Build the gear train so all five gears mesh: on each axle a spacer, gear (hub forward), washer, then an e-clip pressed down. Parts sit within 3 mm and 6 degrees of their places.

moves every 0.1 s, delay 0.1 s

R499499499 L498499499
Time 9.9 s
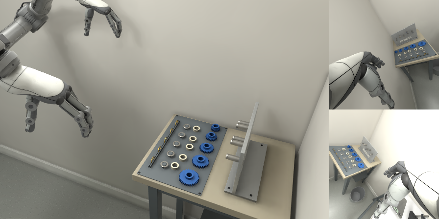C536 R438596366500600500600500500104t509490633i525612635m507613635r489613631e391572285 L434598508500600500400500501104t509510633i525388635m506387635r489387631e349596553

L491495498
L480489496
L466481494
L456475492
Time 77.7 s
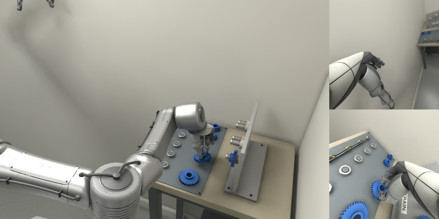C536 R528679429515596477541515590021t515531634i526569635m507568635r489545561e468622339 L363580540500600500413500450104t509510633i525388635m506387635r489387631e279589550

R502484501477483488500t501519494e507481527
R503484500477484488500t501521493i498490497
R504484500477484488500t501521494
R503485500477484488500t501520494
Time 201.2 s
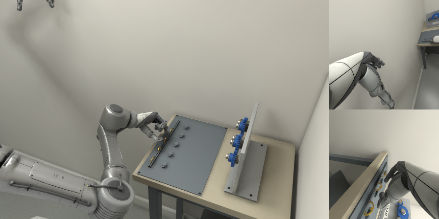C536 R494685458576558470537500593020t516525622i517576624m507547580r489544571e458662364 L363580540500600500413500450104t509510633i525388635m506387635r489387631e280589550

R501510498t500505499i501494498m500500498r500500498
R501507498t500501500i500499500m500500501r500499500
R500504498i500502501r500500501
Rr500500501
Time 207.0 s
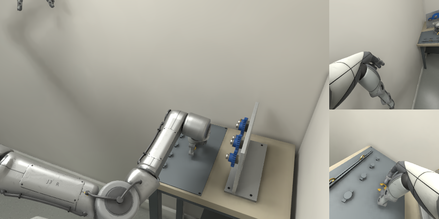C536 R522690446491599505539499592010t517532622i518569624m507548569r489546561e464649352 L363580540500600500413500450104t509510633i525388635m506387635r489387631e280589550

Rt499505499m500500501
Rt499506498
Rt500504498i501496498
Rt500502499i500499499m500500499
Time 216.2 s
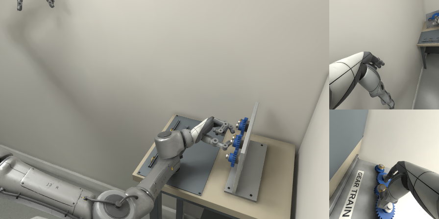C536 R553664432594511467535466587019t516526623i517576624m507546576r489545566e460655348 L363580540500600500413500450104t509510633i525388635m506387635r489387631e280589550

R475503515498499508500m500501502r500499503e501500505
R469505520498499510500r500499502
R463507526498499512500m500500501
R460509529497498512500
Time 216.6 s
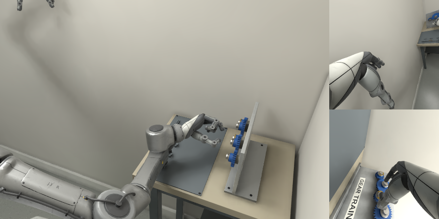C536 R543666438593520468537472589021t515525623i517577623m507547580r489544571e460656349 L363580539500600500413500450104t509510633i525388635m506387635r489387631e280589550

R457511531497498511500e498507523
R456513533497498511500e498507527
R456514533498499512500e496509531
R457514532498499512500e495510532
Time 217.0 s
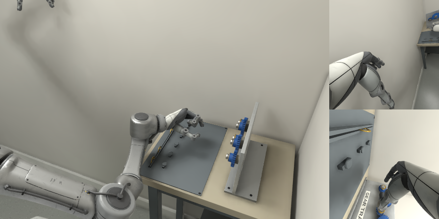C536 R526671451589533470538481591021t515525623i517577623m507547580r489543571e459659357 L363580540500600500413500450104t509510633i525388635m506387635r489387631e280589550

R459514531497499512500
R462515529497498512500
R468514525497498512500
R473514520498498511500
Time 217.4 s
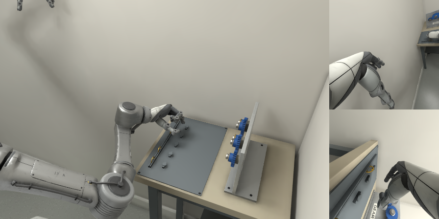C536 R509678464583547470538492592021t515525623i517577623m507547580r489543571e457663370 L363580540500600500413500450104t509510633i525388635m506387635r489387631e280589550

R481513514498499509500
R487512508499499507500
R494507503499500505500
R498502500500500502500
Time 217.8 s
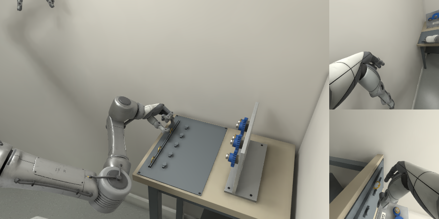C536 R501684471577556470537499593021t515525623i517577623m507547580r489543571e454665377 L363580540500600500413500450104t509510633i525388635m506387635r489387631e280589550

hold
hold
R501504498t500502499i500499500
R502508498i500498500
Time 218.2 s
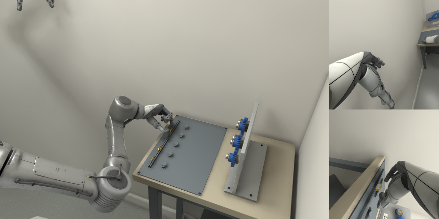C536 R500685472576557470537500593021t515525623i517577623m507547580r489543571e454665377 L363580540500600500413500450104t509510633i525388635m506387635r489387631e280589550

R501509498t501506499i501495499m500500498r500500498e500500498
R500506499501499500500t500500501i500500501m499500500r499500500
Rt500503500i500497500m500500499r500500499
R500501498t500498500i500501500m500500501r500500501
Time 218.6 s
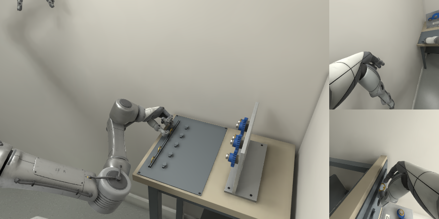C536 R501688472576557470537500593015t516529622i518574623m507547579r489543570e454666376 L363580540500600500413500450104t509510633i525388635m506387635r489387631e280589550

hold
Ri500501500
Rt500502500i500498500
R500499499500501500500t501504500i501495500
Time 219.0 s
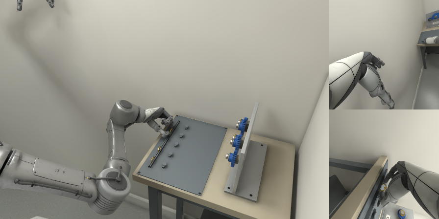C536 R501689471576558471536500593017t516527622i518574623m507547580r489543571e454666376 L363580540500600500413500450104t509510633i525388635m506387635r489387631e280589550

Rt501504500
Rt500504500i500496500
Rt501504500i500496500
Rt501504500i500496500
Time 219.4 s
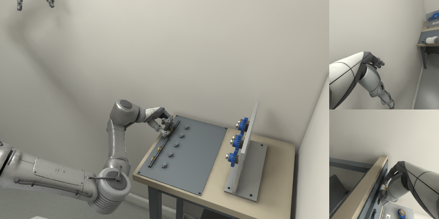C536 R501689471576558470537500593010t517532622i518569623m507547580r489543571e454666376 L363580540500600500413500450104t509510633i525388635m506387635r489387631e280589550

Rt500502499i500498499
Rt500506498i501494497m500500498r500500498
Rt501510497i502490496m500500496r500500497
Rt501511497i502489496r500500497
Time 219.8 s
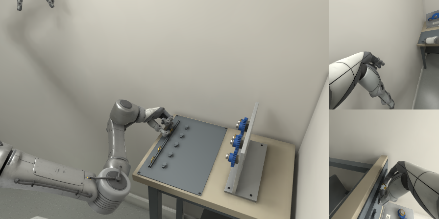C536 R501689471576558470537500593010t517532622i518569624m507547579r489543570e454666376 L363580540500600500413500450104t509510633i525388635m506387635r489387631e280589550

Rt501511497m500500497r500500497
Rt501511497i502488495m500500497r500500497
R500499499t501511497m500500497r500500497
R500498499t501511496m500500497r500501497
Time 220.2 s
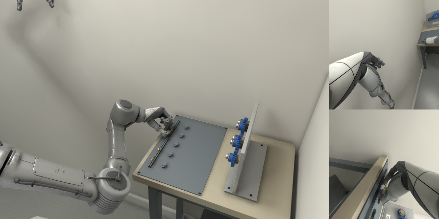C536 R501689471576558470537500593010t517533622i518569624m507547574r489543566e454666376 L363580540500600500413500450104t509510633i525388635m506387635r489387631e280589550

R499497499t501511496m500500497r500501497
R499495499
R499494499t501511496m500500497r500501497
R500493499
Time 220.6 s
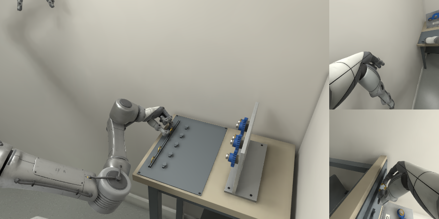C536 R501688472576558470537500593010t517533622i519569624m507547571r489544563e454666377 L363580540500600500413500450104t509510633i525388635m506387635r489387631e280589550

R500492499
R500491498t501511497m500501499r500502499
R502490497
R506489495
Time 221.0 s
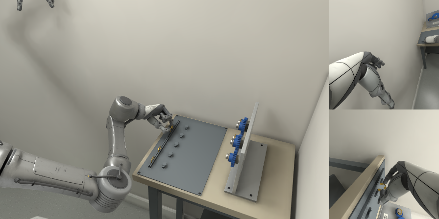C536 R501685471576558470537500593010t517533623i519569624m507548568r489546560e455665377 L363580540500600500413500450104t509510633i525388635m506387635r489387631e280589550

R511487493500500499500
R515486491
R516486490500500499500
R516487490
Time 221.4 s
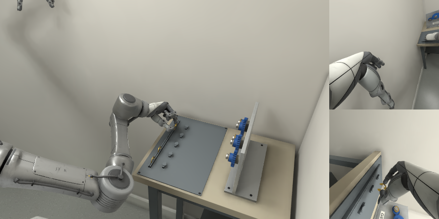C536 R506680469576557470537499593010t517532623i519569624m507548568r489547560e456662375 L363580540500600500413500450104t509510633i525388635m506387635r489387631e280589550

R516488490499500499500
R516488491
R517488490
R517488490
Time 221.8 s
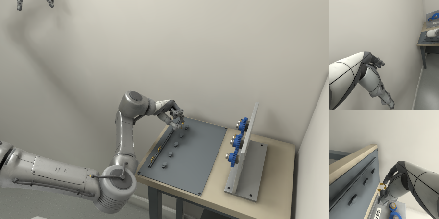C536 R513675466577556469537500593010t517532623i519569624m507548568r489547560e459659372 L363580540500600500413500450104t509510633i525388635m506387635r489387631e280589550

R517488490500500499500
R517488490
R517488490
R516489490e506489493
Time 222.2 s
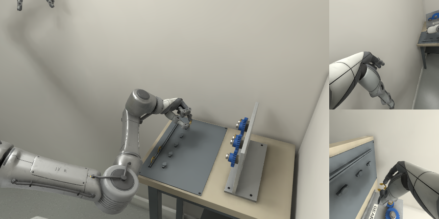C536 R520671462577555469537500593010t517532623i519569624m507548568r489547560e461655369 L363580540500600500413500450104t509510633i525388635m506387635r489387631e280589550

R517489490
R517489489500500499500
R517489490
R517489490
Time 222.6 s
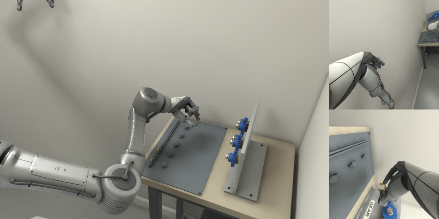C536 R527667458578555469537500593010t517532623i519569624m507548568r489547560e463651366 L363580540500600500413500450104t509510633i525388635m506387635r489387631e280589550

R517489490
R517490490500500499500
R517490489
R517490490
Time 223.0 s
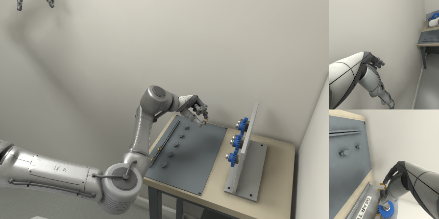C536 R534663455578554469537500593010t517532623i519569624m507548568r489547560e465648364 L363580540500600500413500450104t509510633i525388635m506387635r489387631e280589550

R517490490
R517489490500499499500
R517489489
R518490489
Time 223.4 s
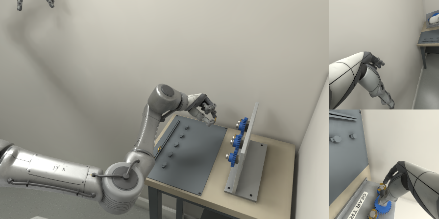C536 R541659451579553469536500593010t517532623i519569624m507548568r489547560e466645362 L363580540500600500413500450104t509510633i525388635m506387635r489387631e280589550

R518491490500500499500
R517491490
R517491490
R517491490500500499500
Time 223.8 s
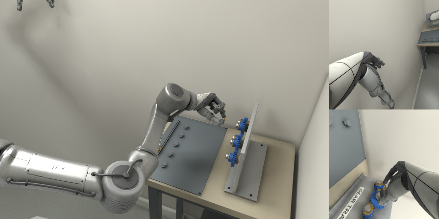C536 R549655447579553469536500593010t517532623i519569624m507548568r489547560e467642360 L363580540500600500413500450104t509510633i525388635m506387635r489387631e280589550

R516492490
R513494491e502492499
R510496493
R507497495
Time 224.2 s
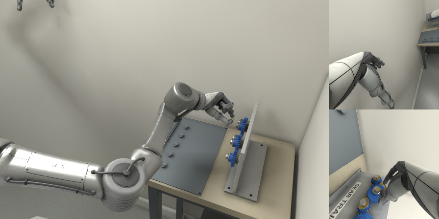C536 R555653444579552469537500593010t517532623i519569624m507548568r489547560e468639359 L363580540500600500413500450104t509510633i525388635m506387635r489387631e280589550

hold
hold
hold
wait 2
R499500500
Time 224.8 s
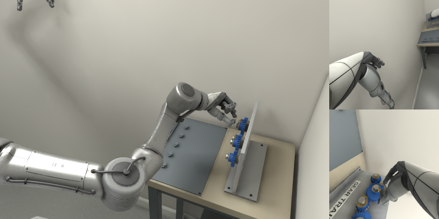C536 R557652444580552469537500593010t517532623i519569624m507548568r489547560e468638359 L363580540500600500413500450104t509510633i525388635m506387635r489387631e280590551

hold
hold
hold
R503499496500501499500
R507499494499502498500t502512496i501490496
